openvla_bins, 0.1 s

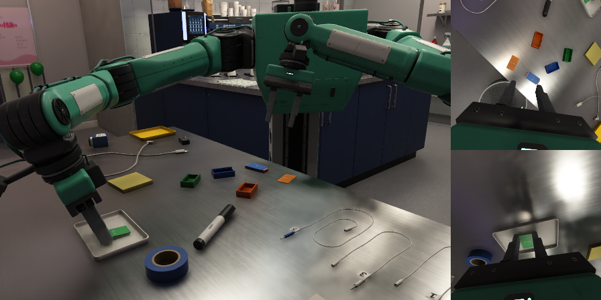R -208 135 585, 29 85 44, -53 -24 81, 27. L 130 -72 834, -22 97 8, -95 -24 22, 43. Camera 318, -4 -95 -30

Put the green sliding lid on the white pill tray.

128 129 128 128 128 128 88 128 128 128 128 128 128 101
